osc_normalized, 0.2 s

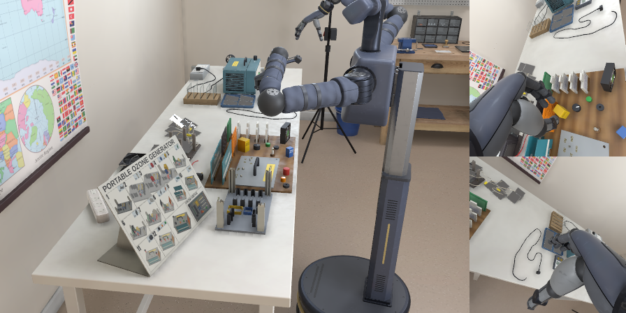R 361 -411 441, 0 0 -100, 100 0 0, 96, tips 15 -12 123, 21 106 124, 4 106 125, -13 107 122, -28 104 102. L 444 46 277, 0 0 -100, -70 72 0, 22, tips 15 -28 124, 24 -64 125, 6 -65 125, -10 -40 66, -22 -39 60. Base. Camera -45 1949 909, 29 -86 -42, -95 -32 0

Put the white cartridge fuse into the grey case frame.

[0.000, 0.000, 0.000, 0.000, 0.000, 0.000, -1.00, 0.000, 0.000, 0.000, 0.000, 0.000, 0.000, 0.000, 0.000, 0.000, 0.000, 0.000, 0.000, 0.000, 0.000, 0.000, -0.088, 0.027, -0.268, 0.000, 0.009, -0.227, 0.69, 0.000, -0.018, 0.000, 0.000, 0.005, 0.000, 0.000, 0.004, 0.000, -0.006, 0.000, 0.001, 0.005, 0.000, 0.001, 0.000, 0.000, 0.000]
